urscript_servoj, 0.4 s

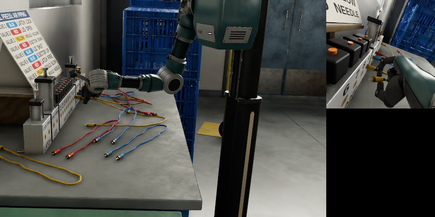R joints 8 12 -8 91 -48 -102 112, 465 -377 43, 23 -43 -88, -35 -88 34, 0, tips 16 35 106, 27 55 107, 6 45 63, -10 43 56, -22 42 51. Torso joints 762. Base. Camera 759 1225 492, -37 -89 -28, -93 37 5
servoj([0.1357, 0.2170, -0.1331, 1.5866, -0.8310, -1.7749, 1.9586])
rq_move(255)
set_thumb([0.016, 0.035, 0.106])
set_index([0.027, 0.055, 0.107])
set_middle([0.006, 0.045, 0.063])
set_ring([-0.010, 0.043, 0.056])
set_little([-0.022, 0.042, 0.051])
set_torso([0.762])
set_base([0.000, 0.000, 0.0000])

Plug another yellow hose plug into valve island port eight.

servoj([0.1356, 0.2164, -0.1384, 1.5787, -0.8351, -1.7690, 1.9629])
set_thumb([0.021, 0.048, 0.098])
set_index([0.021, 0.045, 0.100])
set_middle([0.006, 0.046, 0.063])
set_little([-0.021, 0.041, 0.052])
